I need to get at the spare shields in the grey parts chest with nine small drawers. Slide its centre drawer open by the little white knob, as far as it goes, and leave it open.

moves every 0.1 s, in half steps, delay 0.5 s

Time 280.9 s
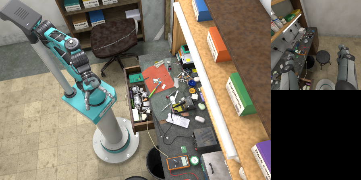C558 R433738380538550422408507461106t500436622i519562623m500562623r481562623

hold
R508502501499496502500t500503500i500496500m500496500r500496500
R523506500499490504500t500507500i500493500m500493500r500493500
R547512500495482507500t500510500i500491500m500491500r500491500
R572520500494472511500t500510499i500490499m500490499r500490499
R591524500493466513500t500509499i500490499m500490499r500490499
R597526501494464511500t500508500i500489500m500489500r500489500
R603526503495460509500t500506500i500489500m500489500r500489500
R604526501494460504500t500506500i500489500m500489500r500489500
R606526501495462502500t500507500i500489500m500489500r500489500
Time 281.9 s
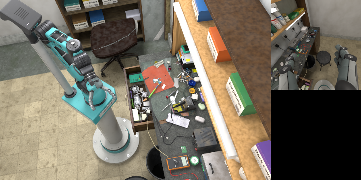C558 R442740380544550426414502449091t500446622i519552623m500552623r481552623

R604526501498464499500t500508499i500495500m500495500r500495500
R606526501499464497500t500509499i500495500m500495500r500495500
R604526499498464495500t500510500i500496500m500496500r500496500
R606526499499464491500t500502500i500499500m500499500r500499500
R604526499500466489500t500508499i500494499m500494499r500494499
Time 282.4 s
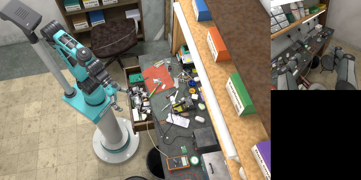C558 R472747381565551443438492422064t500456622i519534623m500534623r481534623

R606526501503466486500t500501500i500499500m500499500r500499500
R607526502503468484500t500504500
R606524501502470482500t500508499i500497500m500497500r500497500
R609524503503470480500t500517497i500492499m500492499r500492499
R605522503502470475500t500501500i500501500m500501500r500501500
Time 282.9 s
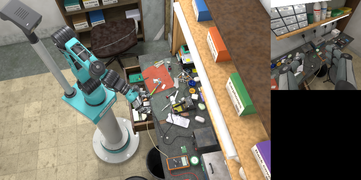C558 R497753381580547463462493408052t500464622i519530623m500530623r481530623

R607524502503472473500
R605522503504474472500
R609522505502474469500
R598516505501476468500
R587514505500480470500
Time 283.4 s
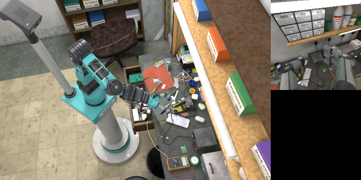C558 R526759382594533489488499401035t500475620i519525623m500525623r481525623

R568508507500486475500
R542504506500490483500
R522500504
R508502501499498496500
hold
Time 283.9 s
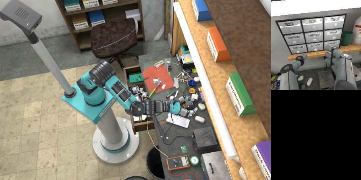C558 R552763383599508510510501401046t500469621i519530623m500530623r481530623

hold
R503498499
R515498501t500504500i500496500m500496500r500496500
R528498504t500505500i500495500m500495500r500495500
R544500507502500501500
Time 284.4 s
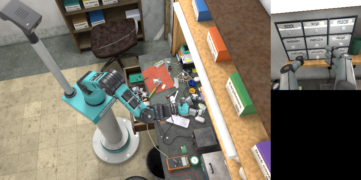C558 R558764384599500515515500401046t500469621i519530623m500530623r481530623

R550500509t500505500i500495500m500495500r500495500
R548500508t500505500i500495500m500495500r500495500
R538500505t500503500i500499500m500499500r500499500
R525500502t500512497i500494499m500494499r500494499
R516500503t500502500i500499500m500499500r500499500
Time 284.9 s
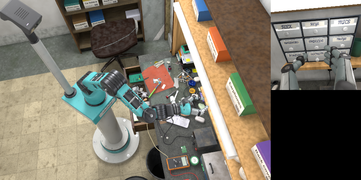C558 R563763385599500515515500401039t500473622i519526623m500526623r481526623

Rt500507498i500496499m500496499r500496499
Rt500497501i500501500m500501500r500501500
hold
Ri500501501m500501501r500501501
Rt500500501i500500501m500500501r500500501
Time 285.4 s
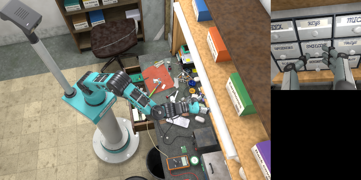C558 R572763387599500515515501401025t500481621i519520623m500520623r481520623

Rt500504500i500496500m500496500r500496500
Rt500504500i500495500m500495500r500495500
Rt500505500i500495500m500495500r500495500
Rt500504500i500495500m500495500r500495500
Rt500504500i500495500m500495500r500495500
Rt500504500i500495500m500495500r500495500
Rt500504500i500495500m500500499r500495500
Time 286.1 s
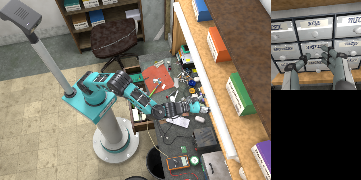C558 R572763387599500515515501401022t500481621i519518623m500518623r481518623

Rt500504500i500495500m500501499r500495500
Rt500501500i500499500m500498499r500499500
Rt500507497i500497498m500493498r500497498
Rt500516491i500492496m500487496r500492496
Rt500523486i500488494m500484494r500488494
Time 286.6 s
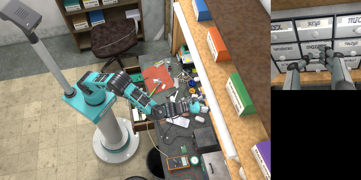C558 R572763386599500515515501401013t500487621i519511623m500514624r481511623

R494500498t500521488i500491496r500491496
R487500495i500494498m500483494r500494498
R473500493t500517491m500481493
R459500490t500515491i500499500m500481493r500499500
R446500490t500513493i500501501m500482494r500501501
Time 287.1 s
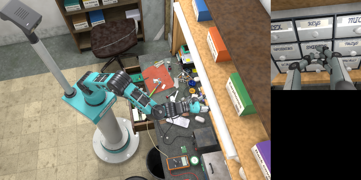C558 R572763387599500515515501401007t500492619i519502620m500514623r481502620

R442500490t500512494i500502501m500484494r500502501
R444500491t500510495m500484495
R452498492t500509496i500503501m500485495r500503501
R462498493t500508496i500503501r500503501
R470498496t500507497m500486496
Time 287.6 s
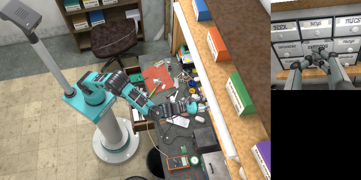C558 R566763386599500515515501401007t500494619i519497618m500515623r481497618

R480500497i500501501r500501501
R486500497t500507497i500501501r500501501
R492500499
R494500500t500506497
Rt500506498
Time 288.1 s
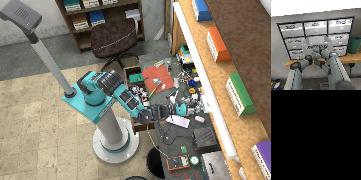C558 R554763384599500514514500401007t500493620i519500619m500515624r481500619

Rt500505498i500501501m500487495r500501501
Rt500504498
Ri500502501m500488496r500502501
Rt500503499i500501500m500491497r500501500
R497500501t500501500i500500499m500497499r500500499
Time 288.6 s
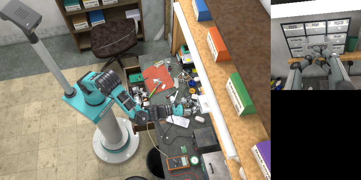C558 R551763383599500515515500401008t500492621i519502620m500515624r481502620

R496500501t500501500i500499500m500501500r500499500
Rt500499500i500501500r500501500
Rm500500499
Ri500502500m500500499r500502500
Rt500497499i500503500m500502499r500503500
Rt500493500i500509501m500505499r500509501
Rt500489501i500514502m500508499r500514502
R492498499499500504500t500487501i500516502m500508499r500516502
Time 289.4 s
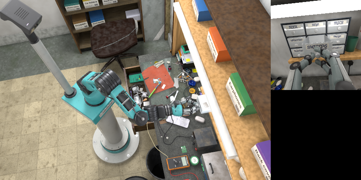C558 R550763383599500515515501401013t500490621i519504621m500518625r481504621

R480498497499500508500t500487500i500515501m500509499r500515501
R460494494497500514500t500487500i500514501m500509500r500514501
R446490491496500522500t500487500i500513500m500511500r500513500
R436480490495500526500t500487500i500513500m500511500r500513500
R436476490497500527500t500487500i500513500m500512500r500513500
R442472490496500524500t500487500i500513500m500512500r500513500
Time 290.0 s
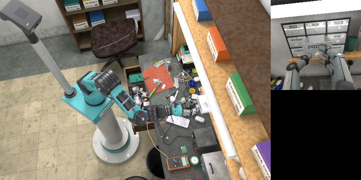C558 R549763383599502515515500401031t500480622i519518623m500525623r481518623

R454472492496500522500t500487500i500512500m500512500r500512500
R470478494497500516500t500487500i500512500m500511500r500512500
R482484498499498510500t500486500i500512500m500511500r500512500
Rt500489500i500511500m500509500r500511500
Rt500487500i500511500m500508500r500511500
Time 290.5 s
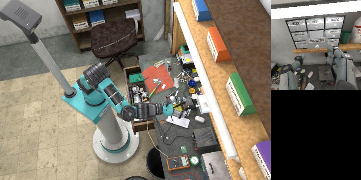C558 R533759381596523514514500401068t500460622i519540623m500543623r481540623

Rt500492500i500508500m500506500r500508500
R500500500t500494499
Ri500501500m500501500r500501500
hold
hold
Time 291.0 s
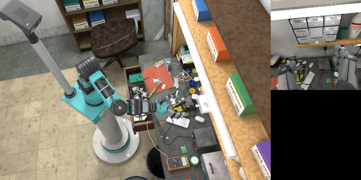C558 R528756380594531514515500401100t500444622i519557624m500558623r481557624

hold
hold
hold
hold
hold
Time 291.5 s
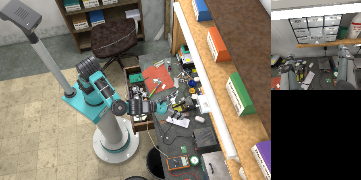C558 R528756380594531514515500401106t500437622i519563624m500563623r481563624

hold
hold
hold
hold
hold
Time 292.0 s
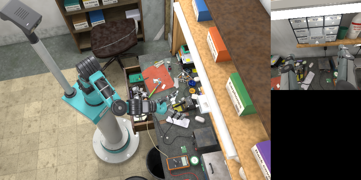C558 R529756380594531514515500401106t500436622i519563624m500563623r481563624

done
